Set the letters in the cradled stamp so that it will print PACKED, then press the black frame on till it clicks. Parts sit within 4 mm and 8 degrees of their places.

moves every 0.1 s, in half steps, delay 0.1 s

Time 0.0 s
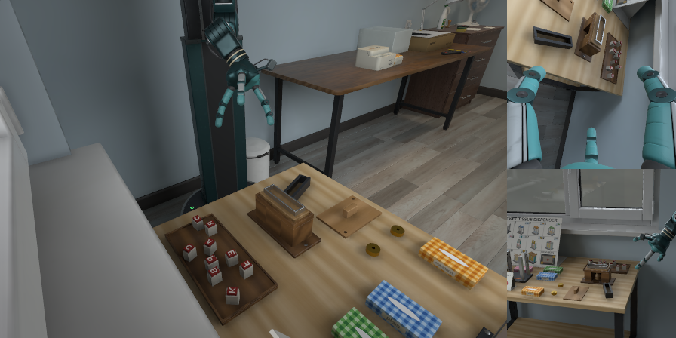C532 R496570430501569427412465466148t500416653i573542653m427542653e479525532

hold
R508492499502498500500t500506500i495497500m505497500
R518482501504496499500t500512500i490494500m510494500
R538474500509492497500i490494500m510494500
R559472499514488498500t500509500i491495500m509495500
R583470498521484497500t500506500i491495500m509495500
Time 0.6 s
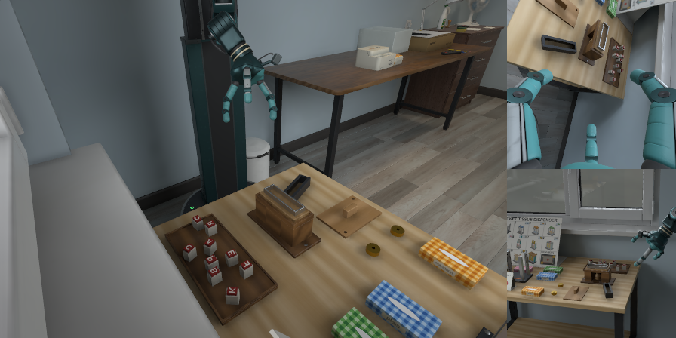C532 R501566431504572430413468462129t500427653i563536653m437536653e479525530

R602470497525480494500t500505500i491495500m509495500
R609472498526476492500t500505500i491495500m509495500
R606476498524476491500t500507500i491495500m509495500
R593482500522478491500t500508500i491495500m510495500
R579484500518482490500t500508500i490494500m510494500
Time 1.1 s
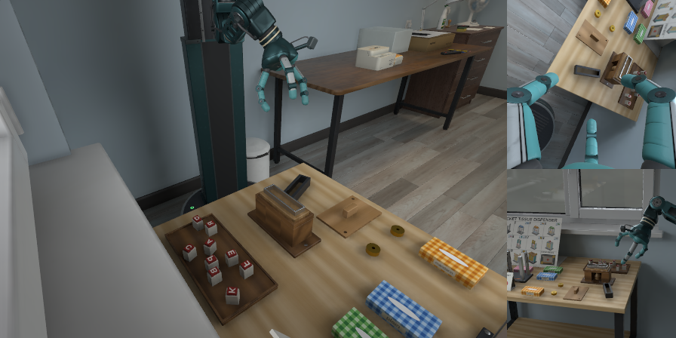C532 R527560430519584449421482441103t500437653i550529653m450529653e482525512

R559488501513486492500t500508500i496498500m504498500
R542492500509490495500t500508500i496498500m504498500
R524496500505494497500t500508500
R510498499t500501500i493496499m507496499
Rt500517497i474485493m525485493
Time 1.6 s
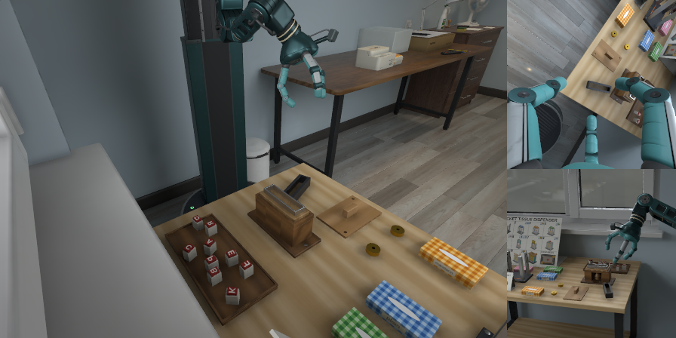C532 R540558431528587458426491433083t500449653i543525653m458524653e487523502

Rt500502500i498499500m502499500
Rt500501500i506503501m494504501
R500500500 B500500496
B500500484
B500500468
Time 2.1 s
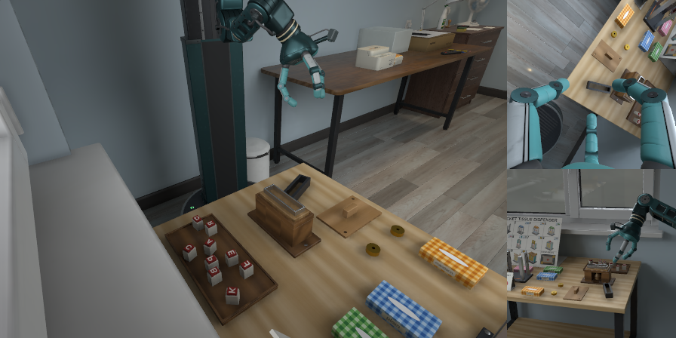C532 R539557430528587458426491433077t500452653i540523653m460523653e487523502

R498500500 B500500452
R496500498 B500500440
B500500431
B500500426
B500500425
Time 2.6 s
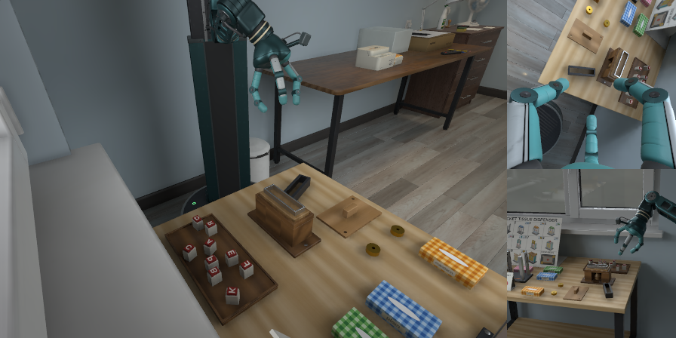C532 R516558419519587454415491449079t500452653i541524653m458524653e480523500

B500500428
B500500435
B500500445
B500500458
B500500473
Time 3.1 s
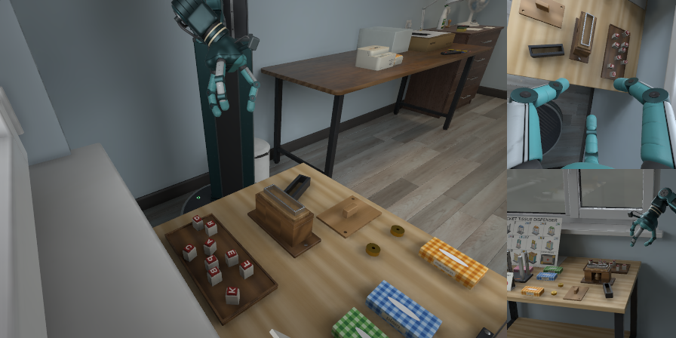C532 R487557412508587450405491470080t500452653i541524653m458524653e470523499

R503500501 B501500489
R504500501 B509500499
B522500502
B537500501
B549500500
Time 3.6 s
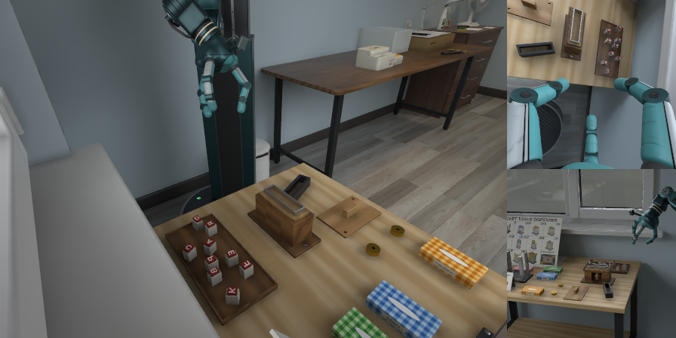C532 R483557407506586450404491473080t500452653i541524653m458524653e468523495

B558500500
B563500500
B563500500
B560500500
B553500500
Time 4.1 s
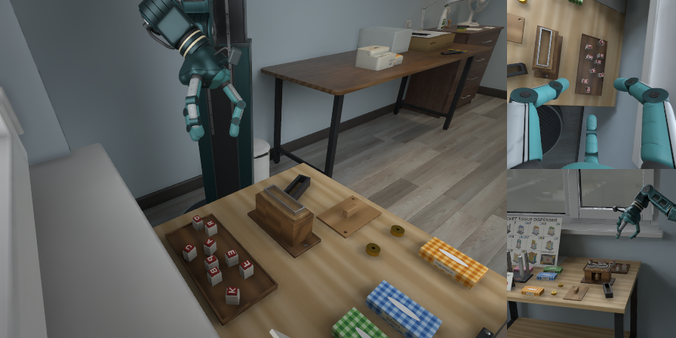C532 R480558375506587450404491473080t500452653i541524653m458524653e466523467

B542500500
B529500500
B514500500
hold
hold
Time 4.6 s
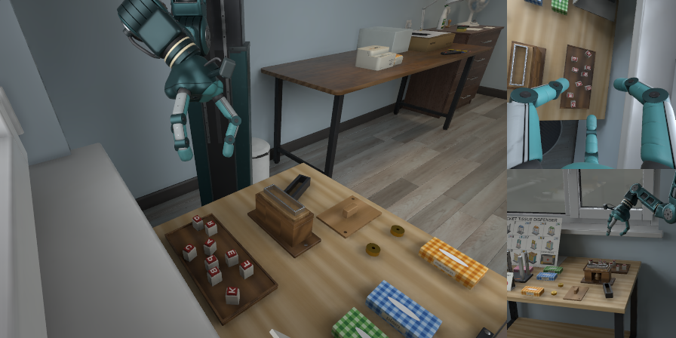C532 R479558358506587451404492473080t500452653i541524653m458524653e464523447

hold
hold
hold
hold
hold
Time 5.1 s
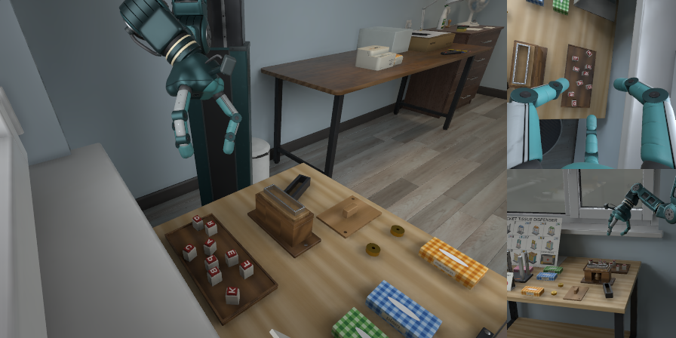C532 R479558360506587450404491473080t500452653i541524653m458524653e464523448

hold
hold
R500508500e500508500
R499524498e500524500
R499538498e500538500
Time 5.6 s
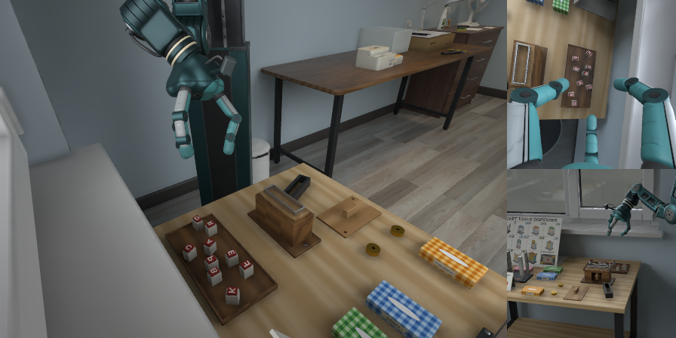C532 R479559360506586450404491473080t500452653i541524653m458524653e464524448

R500540500e500542500
R500530500e500534500
R501514502
R500504500
hold
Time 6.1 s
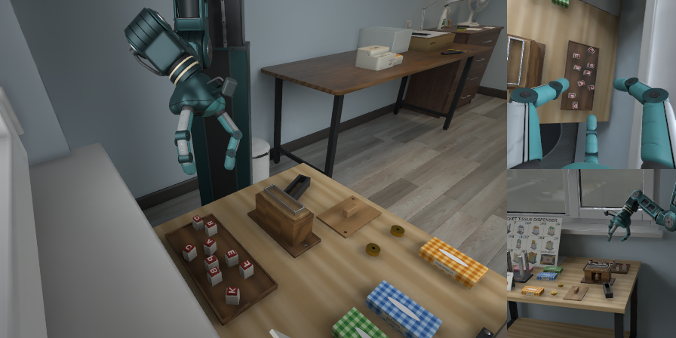C532 R479566360506586450404491473080t500452653i541524653m458524653e464532448

hold
R500500500
R500500500500498500500t500503500i497499500m502499500
R500504494496490501500t500509500i493496500m507496500
R501510485491478505500t500512500i490494500m510494500
R500520475484462509500t500512500i489494500m511494500
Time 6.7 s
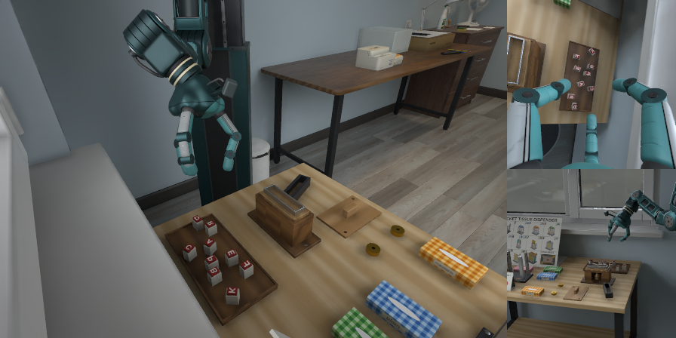C532 R479567359508586449406490469071t500457653i538522653m462522653e464531447

R501528466478448516500t500512500i489494500m511494500
R501536460477440518500t500512500i489494500m511494500
R500540456480436521500t500504499i495497499m505497499
R501540460497444518500t500517493i479488490m521488490
R502534468516456516500t500503500i497498500m503498500
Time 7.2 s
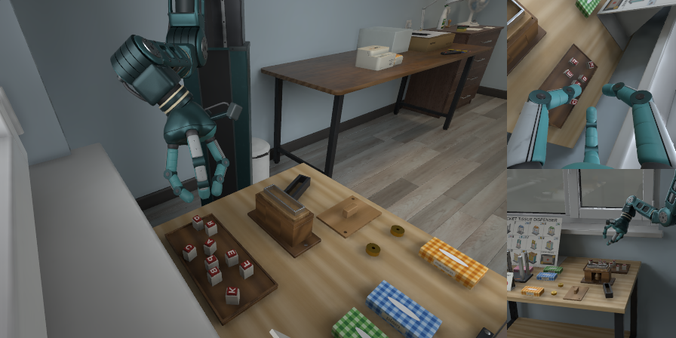C532 R480575349523579442433469432039t500472652i524514652m476514652e462529438

R501528479521472512500t500508498i489494496m511494496
R501524489515484508500t500517492i479488487m521488487
R501516497509492503500t500497502i505503503m496502503
hold
R501498502500500500500
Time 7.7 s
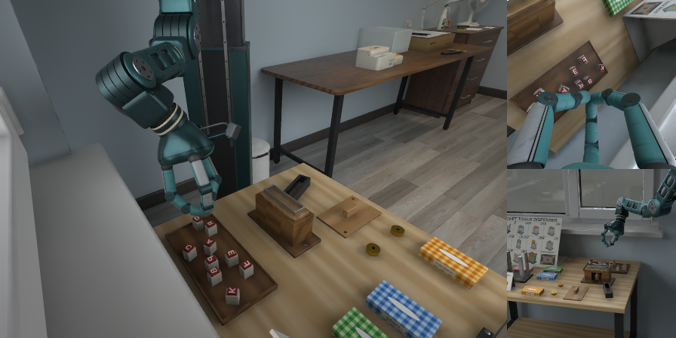C532 R480581346527587458450475417008t500485649i510506647m490506647e462520422

hold
Ri502501500
R500502500
R500510500e500510500
R500526500e500526500
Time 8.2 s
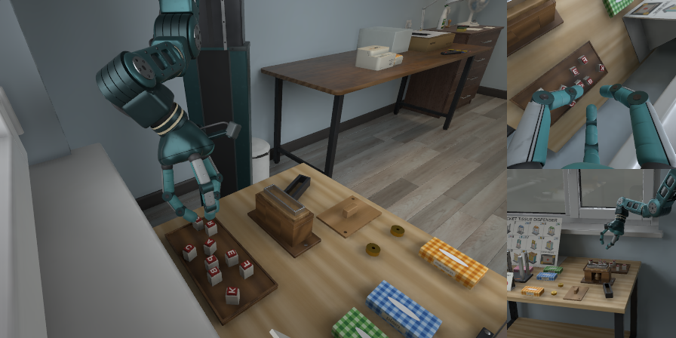C532 R480581346527587458450475417031t500476653i521512652m480512653e462520422

R500542500e500540500
R500552500e499544498
R500554500e499544498
R500546500e500544500
R500540500e500544500
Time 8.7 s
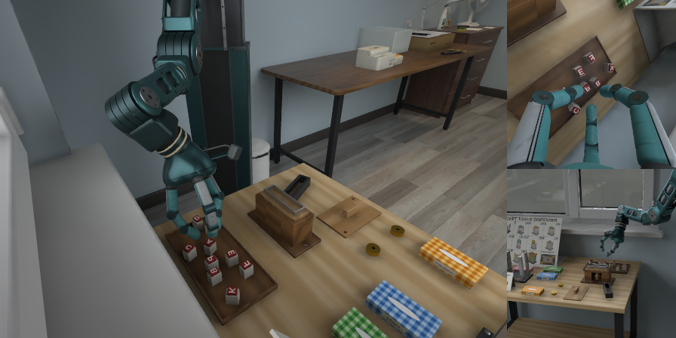C532 R480593346527587458450475417031t500476653i521512652m480512653e462529421

R500528500e501544502
hold
R500502500
hold
hold
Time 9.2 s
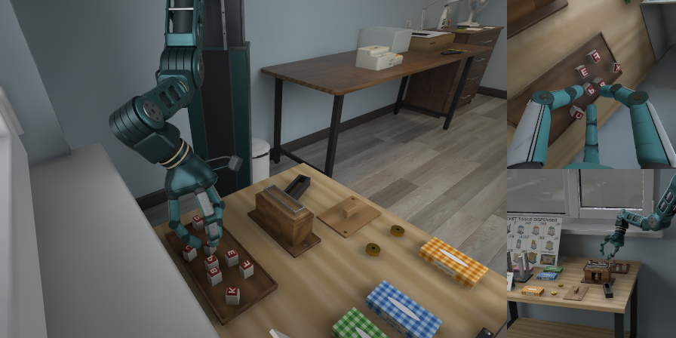C532 R480598346527587458450475417031t500476653i521512652m480512653e462537422

hold
R502504493
R504508486500498500500
R506514479
R508520474500498500500
R507526477500498500500
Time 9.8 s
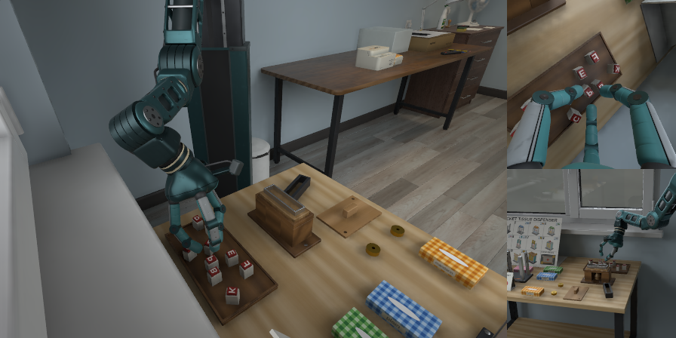C532 R481599344527586458450475417031t500476653i521512652m480512653e462535418

R505530484
R502528493500498500500
R501522497
R500512500
hold
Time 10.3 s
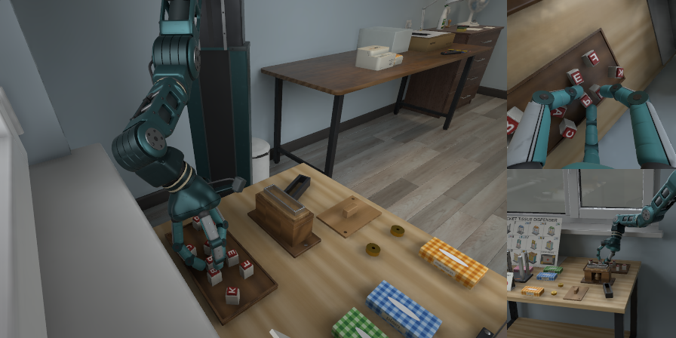C532 R482606340528587458452475416031t500476653i521512652m480512653e462529411

hold
Rt500503500i498499501m503498500
Rt500505500i496498501m504498500
Ri496498500
Rt500502499i497498498m504498498
Rt500502498i497498497m504498497
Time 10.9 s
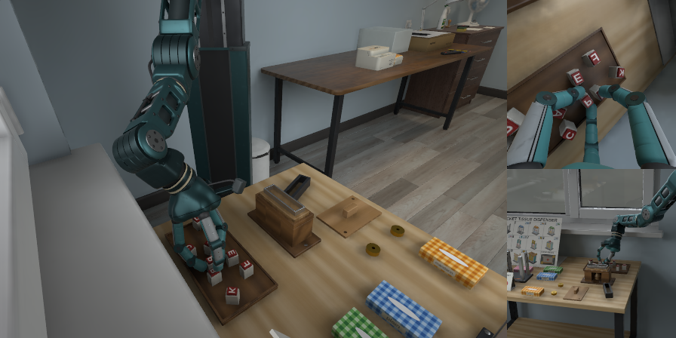C532 R482606340528586458452475416026t500479653i519511653m482511653e462529411

R497496499501504502500i498499498
R495488497501510502500
R492482496502522499500m502498499
R491484497502532499500
R489496497500534500500
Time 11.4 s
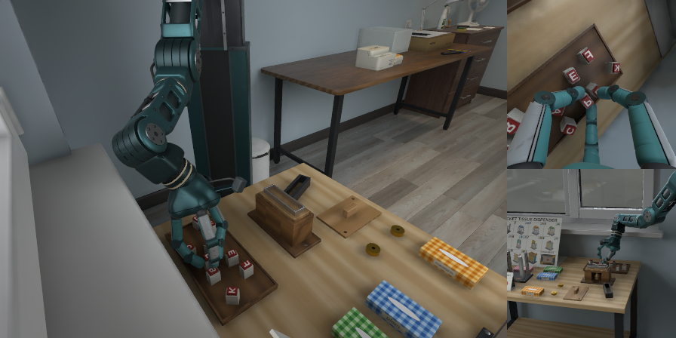C532 R481604339523587456443476422024t500479652i517510651m483510652e462531414

R491508499497530499500
R493516498497518499500
R497518499500508500500
R499512498500502500500
R500504500
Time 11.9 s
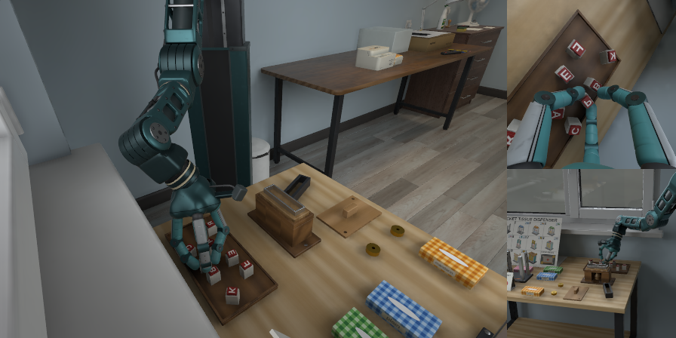C532 R479606339515587452430475433024t500479652i517510651m483510652e462535418

hold
hold
Rm502499500
Rt500501500m501500500
Rt500499500i501500500m499500500
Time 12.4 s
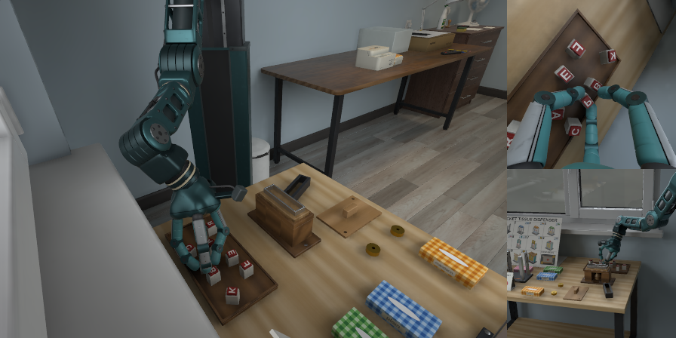C532 R479606339515586452430475433025t500479652i517510651m482510652e462535419

Rt500498500i501501500
hold
hold
hold
R499484498
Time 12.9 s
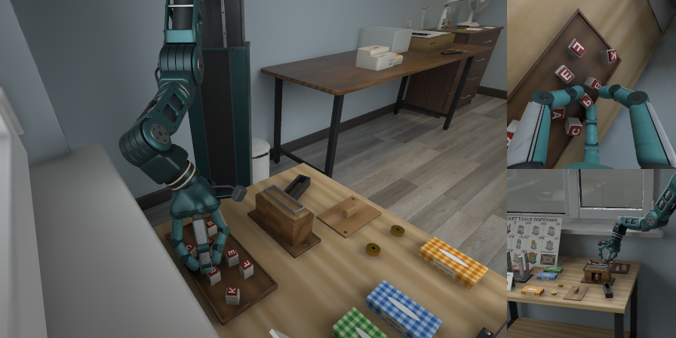C532 R479607339515587452430475433027t500477652i518511651m482511652e462535419

R498470501
R494468515m499501500
R489478529i501501501m498501500
R487488532t500499500
R489494525i502501501
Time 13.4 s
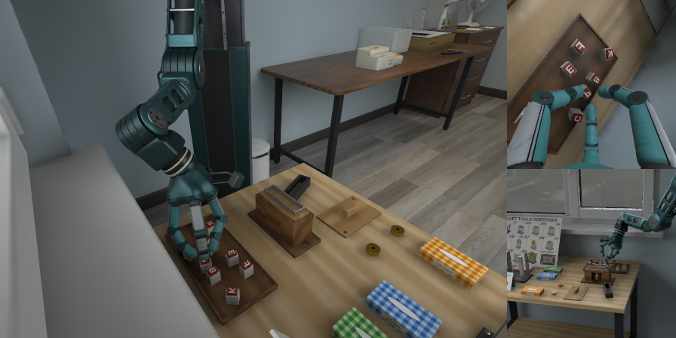C532 R477601343515587452430475433028t500477652i519511651m481511652e462538423

R494500515
hold
hold
hold
R503500495
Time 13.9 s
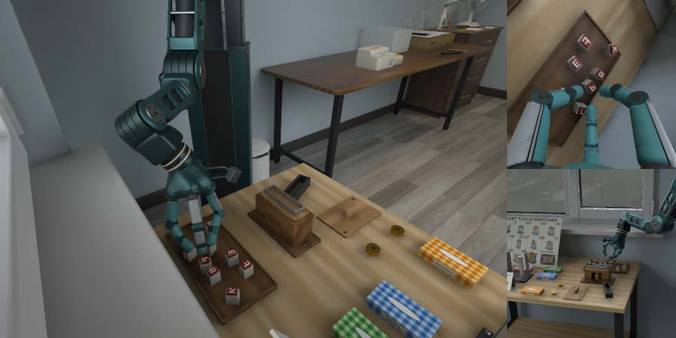C532 R476601345515587452430475433031t500476652i520512652m480512652e462540427

R506502487500498500500
R510506480
R511512477500496500500
R510516478
R508520485500498500500
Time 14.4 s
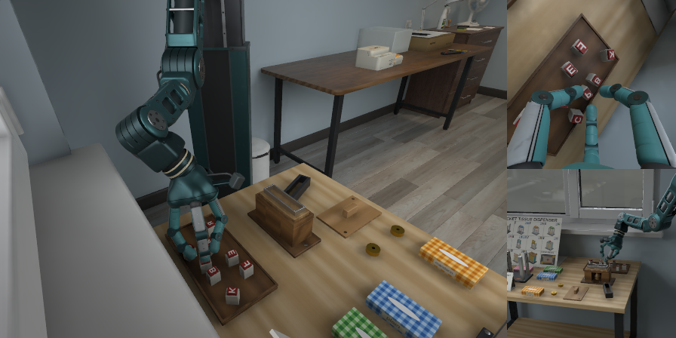C532 R478602341516587453431475432031t500476652i520512652m480512652e462538422

R504522492
R501518497
R500512500
hold
hold
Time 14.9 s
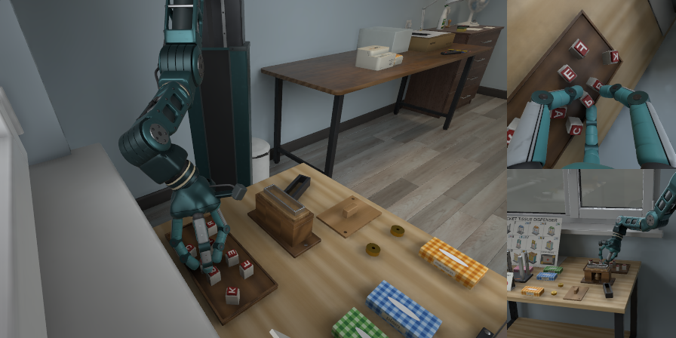C532 R479607340516587453432475432031t500476652i520512652m480512652e462535419

hold
Rt500504500i496498500m504498500
hold
Ri501500500
Rt500500499i498499499m502499499
Rt500501499i496498498m503498498
hold
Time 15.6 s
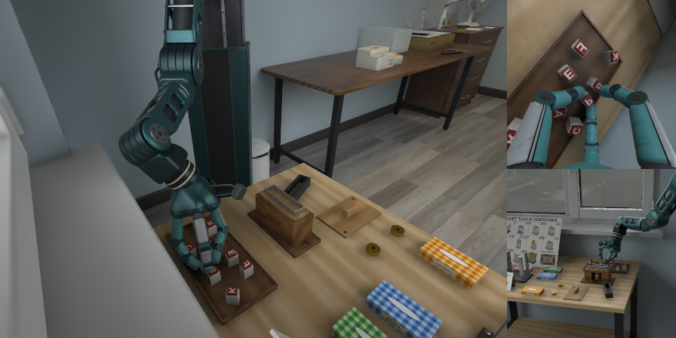C532 R479607340516586452431475432027t500479652i520512652m482510653e462535419

Rm502499499
Rt500503499
hold
hold
R498498501
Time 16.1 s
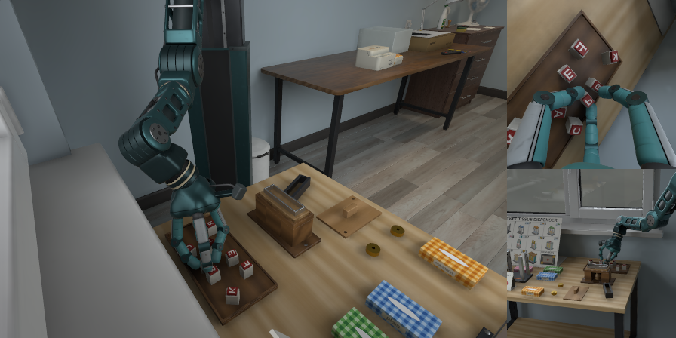C532 R479606340516586452431475432025t500479652i518511652m483510652e462535419

R498484501e499482498
R500466500e501462497
R502450499e501450497
R501444502e501454502
R500442500e501456502
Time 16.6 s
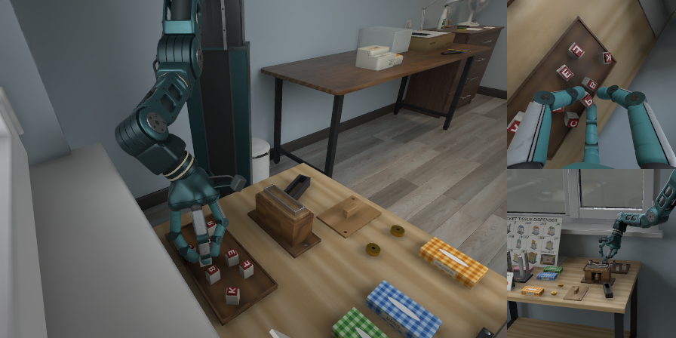C532 R479600340516587453431475432023t500479652i516509651m482510652e462529419

R500448500e500456500
R500462500e501452496
R500480500e500462494
Re501482496
hold
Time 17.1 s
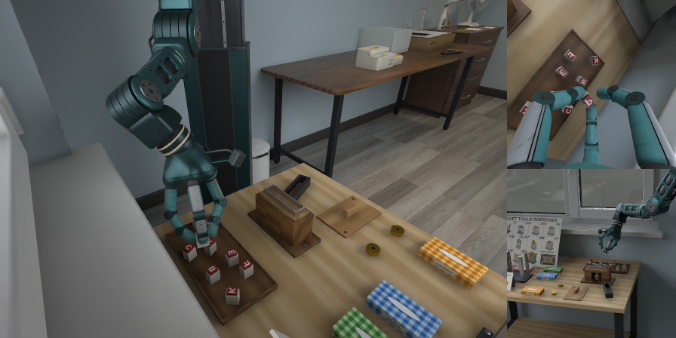C532 R479589340516587453432475432023t500479652i516509651m482510652e462518419

hold
hold
R511494513501496502500
R524488528501492502500
R543486549499490503500
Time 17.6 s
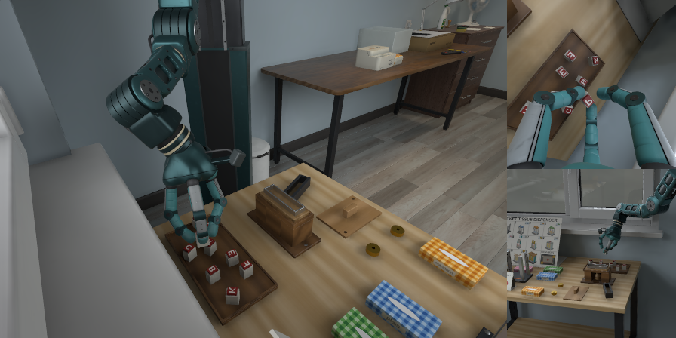C532 R479589341516587453432475431023t500479652i516509651m482510652e462518420

R559486565497486503500
R573486581497482505500
R581486591497480505500
R584488595497478505500
R580490589497478505500
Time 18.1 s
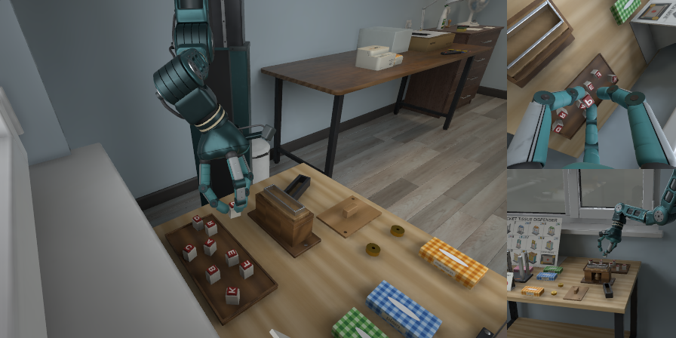C532 R495585358519587454443471423023t500479652i516509651m482510652e468527437

R569492576499482503500
R557494563499486503500
R541496548498490501500
R530498532498492501500
R516498516m502498499
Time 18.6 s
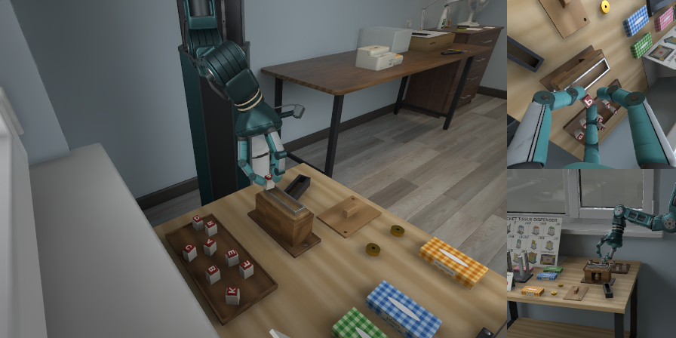C532 R512583377522586455456468416023t500479652i516509651m482510652e471531451

hold
hold
hold
R497508499497500503500m502497499
R498516501494502508500m502497499
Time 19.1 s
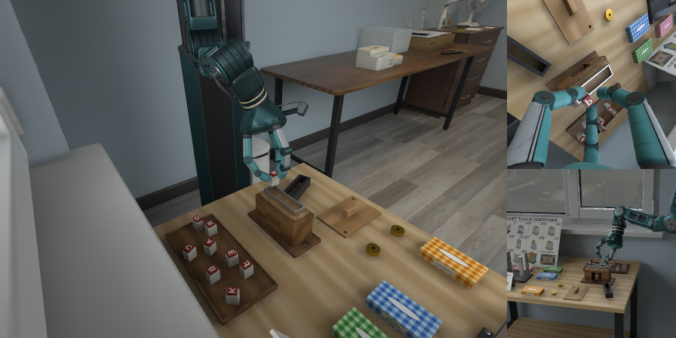C532 R514583379523586455457468416023t500479652i516509651m482510652e471531452

R498518501m502497499
R501514502m502497499
Rm502497499
R501504502501500497500m502497499
R497502499508500491500m502497499
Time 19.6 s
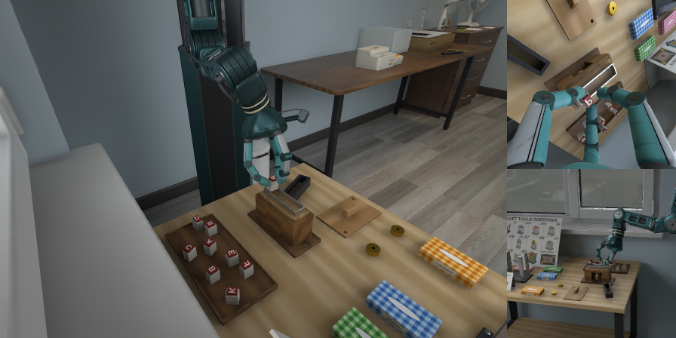C532 R514587379520586453458464417023t500479652i516509651m483510652e471532453

R494506496511500484500m502497499
R494508496511500484500m501497499
R493510498509500489500m501497499
R496508499m501497499
R498506501m502497499
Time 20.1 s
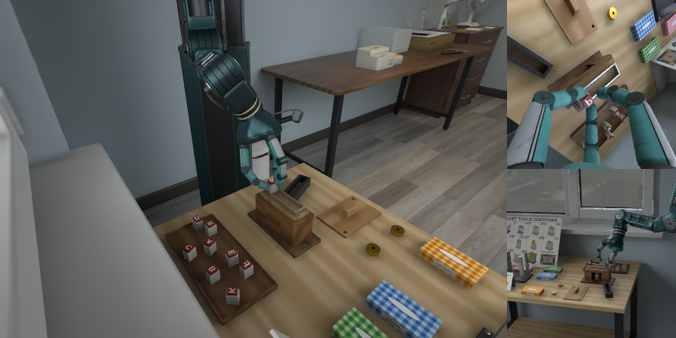C532 R513588378529587459454475415023t500479652i516509651m482510652e470531450

R499504503m502497499
Rm502497499
Rm502497499
Rm501497499
Rm501498500
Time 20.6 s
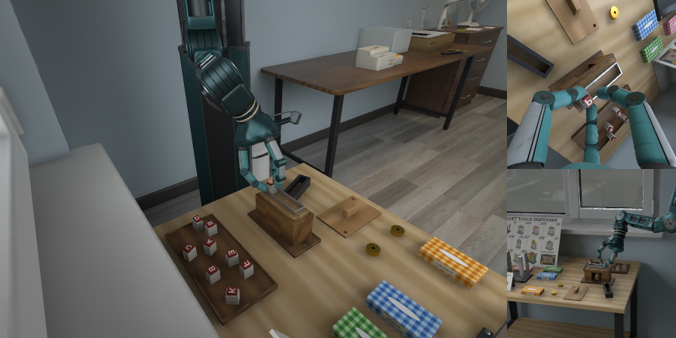C532 R512589379529587460454476414023t500479652i516509651m483510652e470531450

Rt500501500m500499500
Rt500499500i501500500m499500500
Rt500498500i501501500m499501500
hold
hold
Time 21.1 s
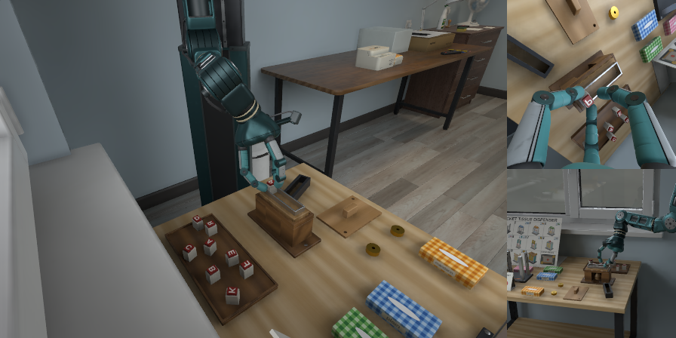C532 R512589379529587460454476414026t500478652i516510651m481511652e470531450

hold
R499482498i502501501m499501500
R497464497496494501500i503502501
R489454491484480508500m498501500
R480458485469464514500t500499501
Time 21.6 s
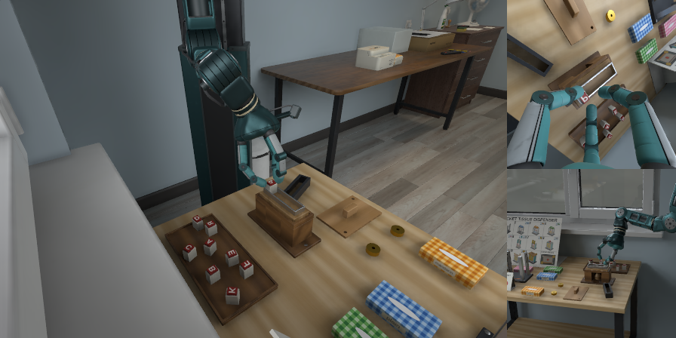C532 R512585378530586459457473414028t500477652i519511652m480511652e470531450

R472470478457448523500i502501501
R466484473451438531500
R465496470454432538500
R463502466463432546500
R463508464475430551500
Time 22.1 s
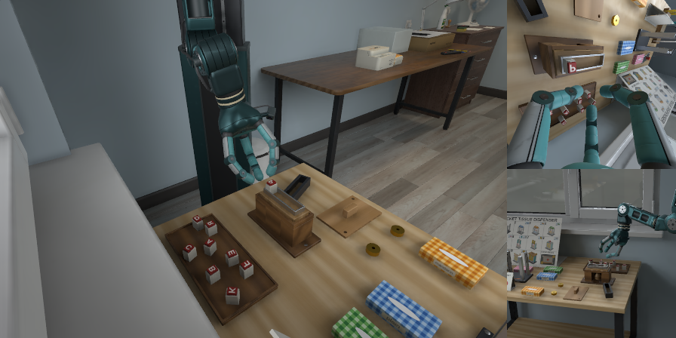C532 R504579371534576445512438423031t500476653i521512652m479512652e469532453

R465510463481430552500
R465516465487428551500
R463518466491426549500
R463522466495426548500
R464526468498426545500
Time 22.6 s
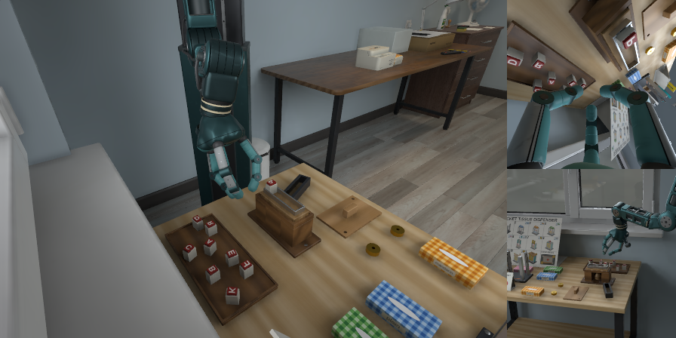C532 R494583362532584456578450462032t500476653i521512653m479512652e472530446

R466530467501424540500
R466532467504422537500
R467536469504424532500
R469540470504428526500
R475542477504440520500
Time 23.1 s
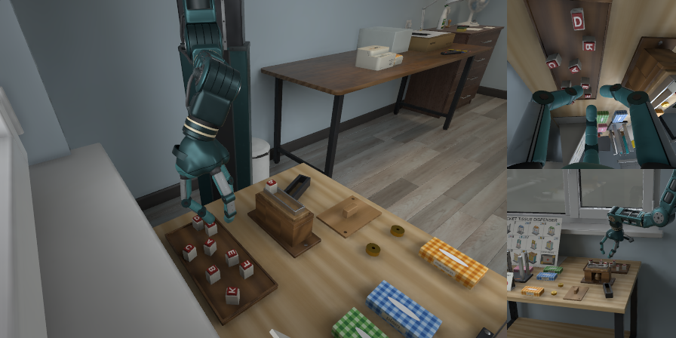C532 R485592355526594478595479523032t500476653i521512653m479512652e473527436

R481540481502452514500
R488538489501468508500
R492532494499482504500
R497518499
R499506498
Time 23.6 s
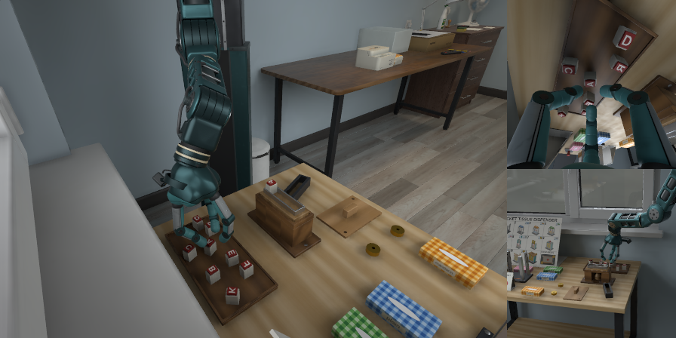C532 R481601351523597488584486552032t500476653i521512653m479512652e472524430

R500500500
hold
hold
R499504498500498500500
R499510498500496500500
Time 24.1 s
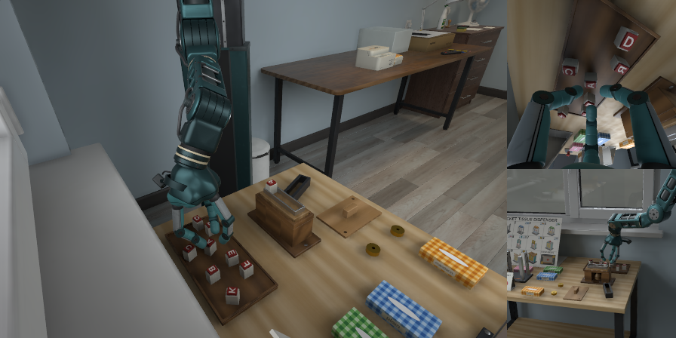C532 R481602351523597488584487552032t500476653i521512653m479512652e472524430

R497516499500496500500
R498522501500496500500
R500522500
R500518500
R500510500
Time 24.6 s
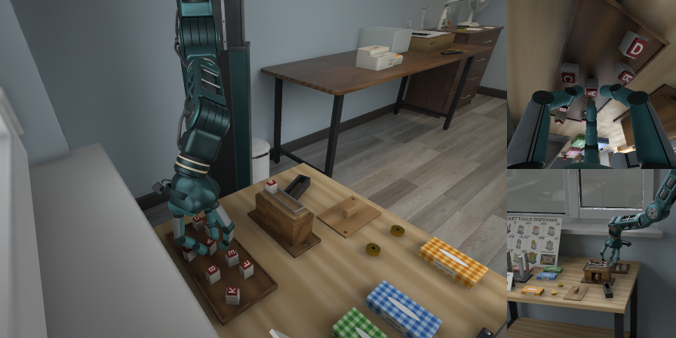C532 R481606351523597489583487555032t500476653i521512653m479512652e472523428

hold
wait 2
Rt500505500i496497500m504498500
hold
hold
Rt500502499i497498498m502499499
